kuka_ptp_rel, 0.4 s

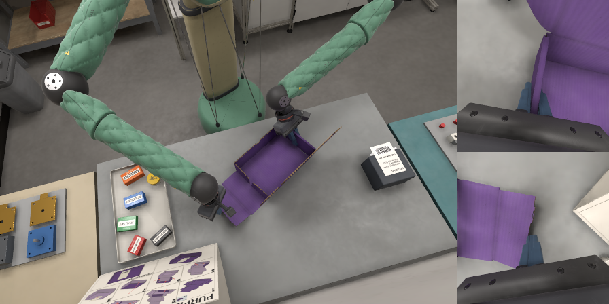R joints 56 60 -74 88 70 -66 -6, 809 -509 888, 16 1 -99, 56 -82 8, 0. L joints 68 16 -102 98 31 -82 104, 741 -104 879, 55 10 -83, 18 -98 0, 9. Torso joints 852. Base. Camera 1020 -512 1802, -39 16 -91, 53 84 -8

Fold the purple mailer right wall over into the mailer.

R: PTP_REL {A1 -4.69, A2 3.49, A3 2.88, A4 5.28, A5 -5.55, A6 11.37, A7 23.41}
L: PTP_REL {A1 -0.07, A2 0.01, A3 -0.01, A4 -0.20, A5 0.01, A6 0.21, A7 -0.08}
L: GRIP(5.1)
SET_base({forward 0.0, left 0.1, turn_left 0.04})
